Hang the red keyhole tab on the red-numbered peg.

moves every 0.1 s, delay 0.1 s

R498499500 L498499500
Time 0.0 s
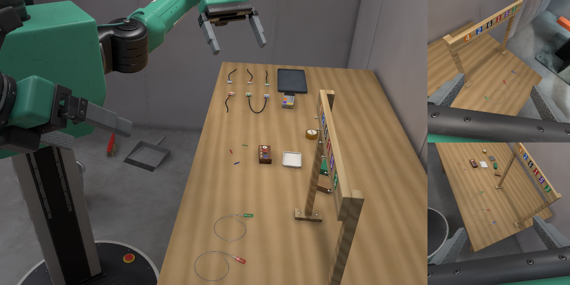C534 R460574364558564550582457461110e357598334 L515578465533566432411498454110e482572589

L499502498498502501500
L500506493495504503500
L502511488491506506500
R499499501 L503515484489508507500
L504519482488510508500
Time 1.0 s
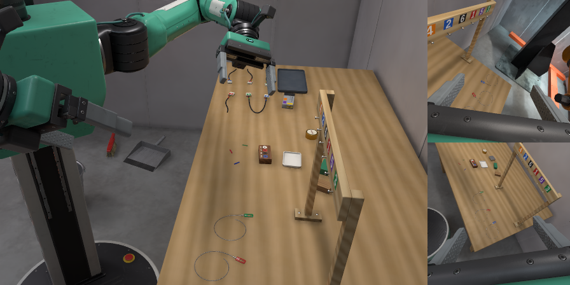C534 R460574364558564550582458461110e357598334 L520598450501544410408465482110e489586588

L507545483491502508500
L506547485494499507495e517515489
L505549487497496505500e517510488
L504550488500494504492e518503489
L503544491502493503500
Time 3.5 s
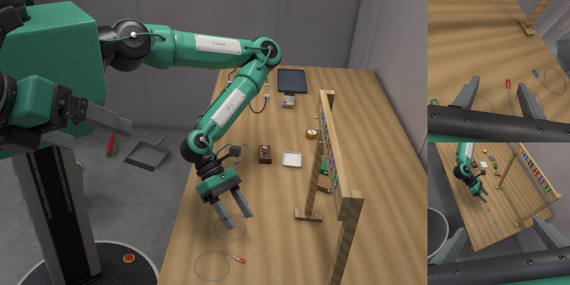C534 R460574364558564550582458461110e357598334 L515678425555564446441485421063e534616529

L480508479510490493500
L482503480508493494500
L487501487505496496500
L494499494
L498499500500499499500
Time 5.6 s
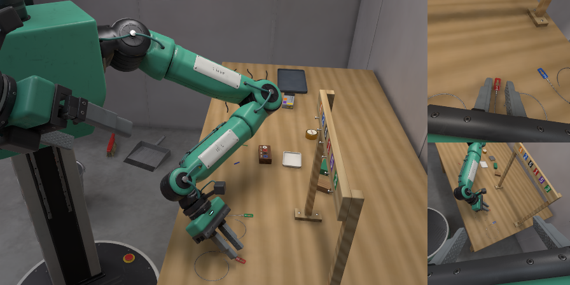C534 R460574364558564550582458461110e357598334 L515689413566564462450500413022e532633508

L500506500
L499503500
hold
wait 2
L500500501500499500500
L500502501500499500478
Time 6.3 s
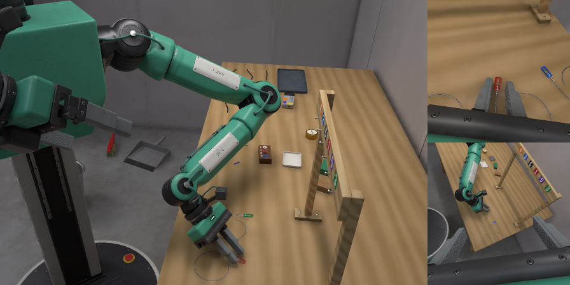C534 R460574364558564550582458461110e357598334 L516692413566564462450500414022e532633507

hold
hold
hold
L500499501
L500491501500500499500
L500481501499500497500
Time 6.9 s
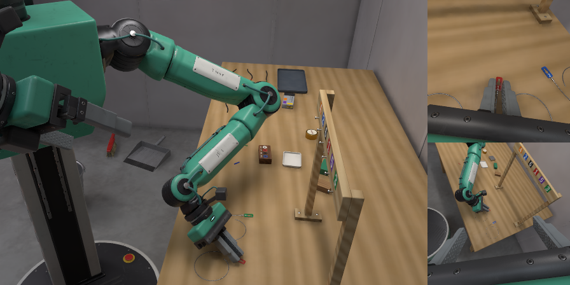C534 R460574364558564550582458461110e357598334 L516692413567564462450500413011e532634507

L501472500497498491500
L502467499495497486500
L504465498494497483500
L506465497494497482500e501500486
L508466497494496481500
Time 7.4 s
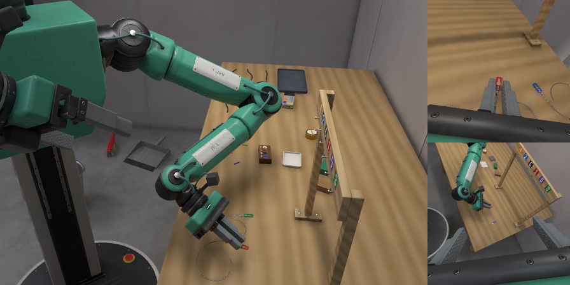C534 R460574364558564550582458461110e357598334 L517676412580546461454504411011e532633504

L509466496494496481500
L510466496494496482500
L511466496494496482500
L513468496494496482500
L513469495494497482500e498503497
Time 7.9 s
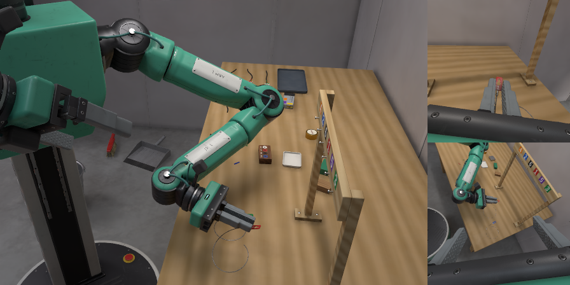C534 R460574364558564550582458461110e357598334 L523659410592513464463508408011e533632498

L513469495494497481500e495510503
L513470495493497481500e494513504
L514470495493497481500e494512504
L514470495494497482500e493512504
L514471496494496482500e493512504
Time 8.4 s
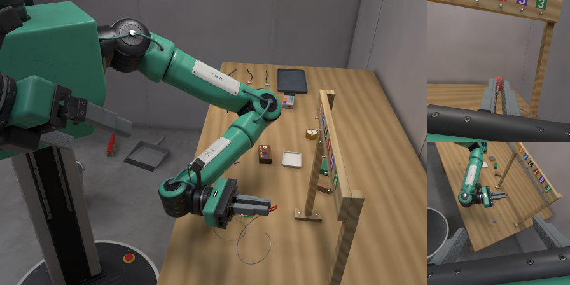C534 R460574364558564550582458461110e357598334 L530644407593481469470508405011e531636500

L513472496494497482500e492513503
L512473495494497481500e492513502
L511473496494497481500e492513500
L511473497493497482500e492512499
L510474497494497482500e496507495
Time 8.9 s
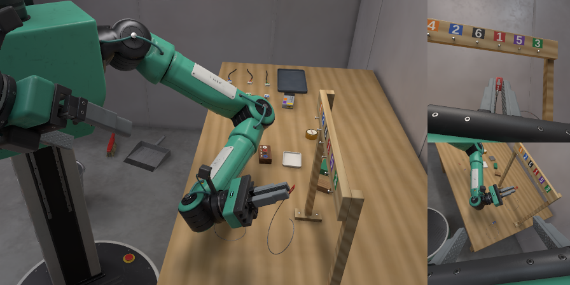C534 R460574364558564550582458461110e357598334 L539629405581445481480506402011e526644502

L508477498494496483500
L506479499495497485500
L504483499496498488500
L502487500497498491500
L500493501498499495500
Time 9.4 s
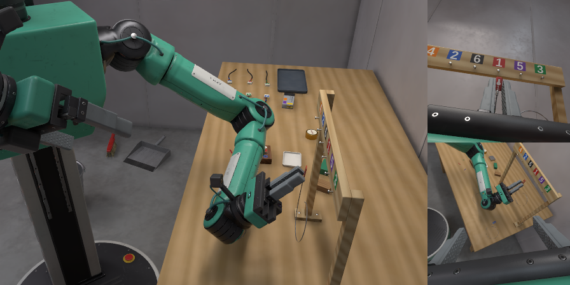C534 R460574364558564550582458461110e357598334 L543618404564424490486501401011e527643499

hold
hold
hold
hold
L502491500
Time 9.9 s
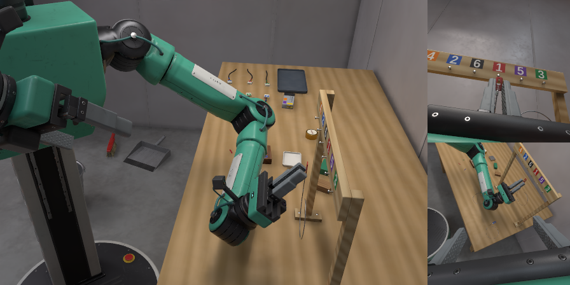C534 R460574364558564550582458461110e357598334 L543617404562422492487500401011e527642498

L505484499499500500500
L507483499
L507487499499500500500
L506490500499500500500
L505493500
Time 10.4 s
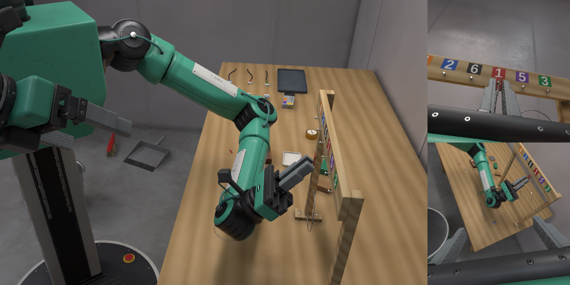C534 R460574364558564550582458461110e357598334 L546612403562422493487499401011e529640498

hold
hold
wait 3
L499499500
L500499500
L501499500
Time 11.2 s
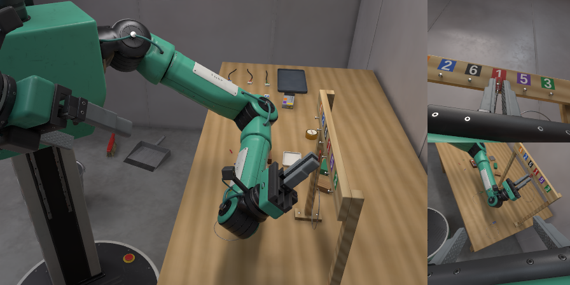C534 R460574364558564550582458461110e357598334 L548610403562422493487498401011e529640498

L502499501
L502499501
L501499500
L501498500
L501498500
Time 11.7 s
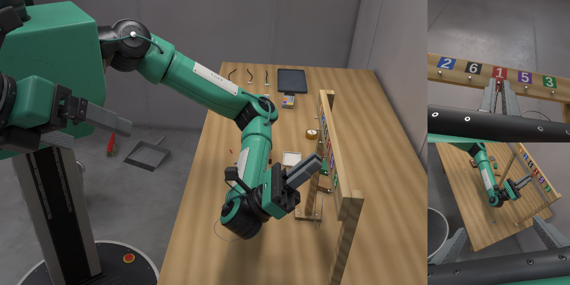C534 R460574364558564550582458461110e357598334 L549610403562422493487498401011e529640498

L501499500
hold
hold
L499498501
hold
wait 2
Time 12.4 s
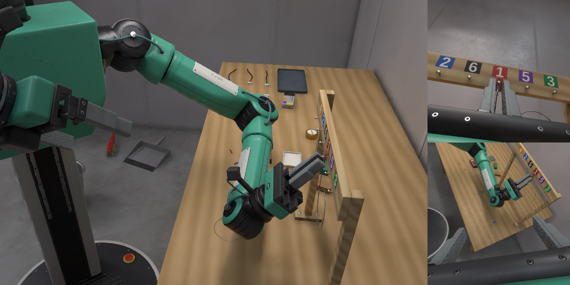C534 R460574364558564550582458461110e357598334 L550610403562422493487498401011e529639498

L498498501
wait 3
L499500500
L499501500
L498502501
L498502501
L499502501
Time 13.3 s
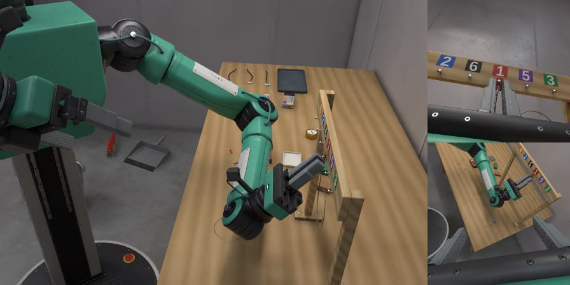C534 R460574364558564550582458461110e357598334 L550611403562422493487499401011e529640498

L499502501499499500500
hold
hold
hold
L499499501500500500511
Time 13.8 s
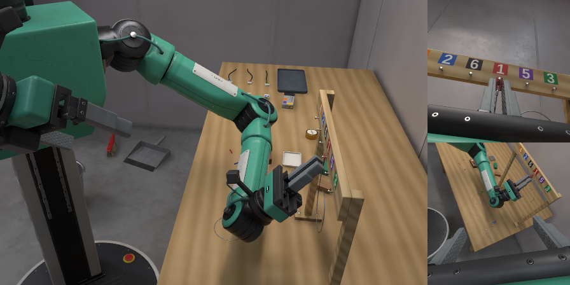C534 R460574364558564550582458461110e357598334 L550612403562422494488498401011e529640498

hold
hold
hold
L498498500500500500518
L497499500
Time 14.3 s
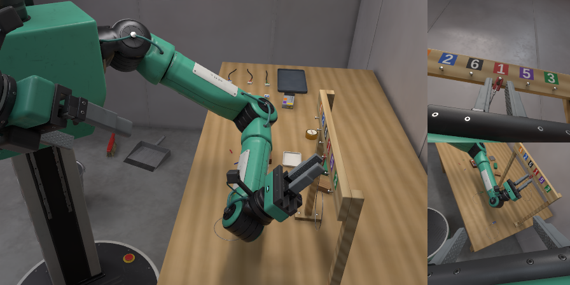C534 R460574364558564550582458461110e357598334 L550612403562422494488498401032e529640498

L495500501500500500515
L492501501500500501500
L487503502501500504511e498502498
L480507503501500509500
L473509504502500514500e488518499
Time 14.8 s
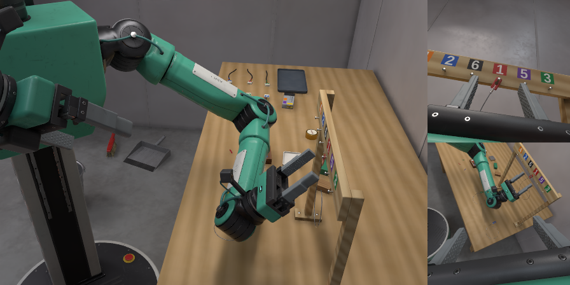C534 R460574364558564550582458461110e357598334 L546613403566425493488498401067e528641498

L468509504502500516500e482527498
L469507504502501516500e479530497
L474505503501500513500e478529496
L481503503501500509500e480523496
L490501502e488513498
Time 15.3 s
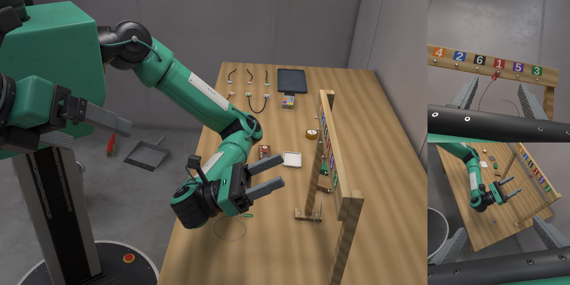C534 R460574364558564550582458461110e357598334 L532618405583446491488498401067e519653497

L496500501500500501500e496505498
hold
hold
hold
hold
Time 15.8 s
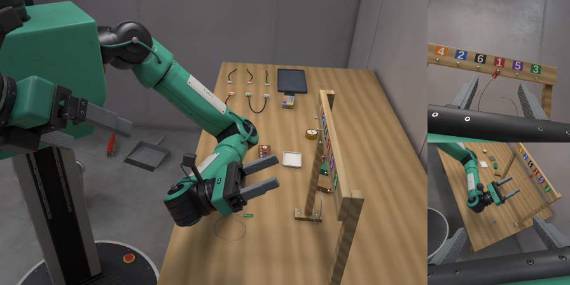C534 R460574364558564550582458461110e357598334 L531618405585448491488498401067e517657497

hold
hold
hold
hold
hold
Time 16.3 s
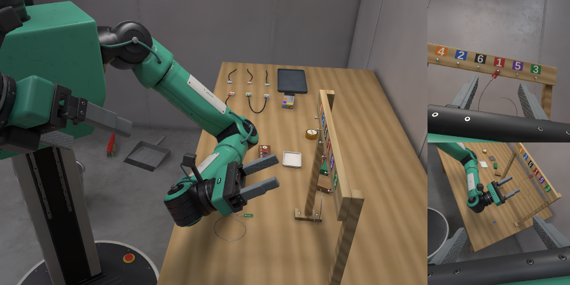C534 R460574364558564550582458461110e357598334 L531618405585448491488498401067e517657497

done
